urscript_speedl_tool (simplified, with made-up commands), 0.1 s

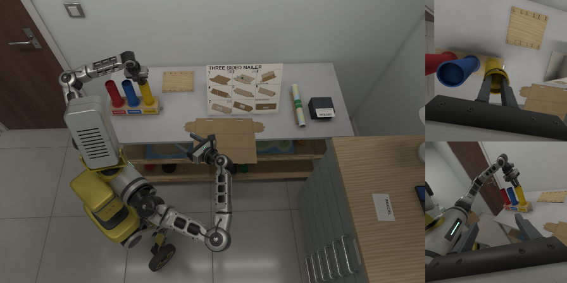R -121 1135 643, -77 21 61, 64 24 73, 80. L -379 1254 1074, 9 98 18, 100 -8 -4, 21. Base. Camera 1508, 0 87 49, 100 0 0

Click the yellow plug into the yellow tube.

right: speedl(in_tool([0.000, 0.000, 0.000, 0.00, 0.00, 0.00]), a=5)
right: rq_move(70)
left: speedl(in_tool([0.003, 0.003, 0.018, 0.17, -0.32, 0.00]), a=5)
left: rq_move(200)
set_base([0.000, 0.000, 0.00])
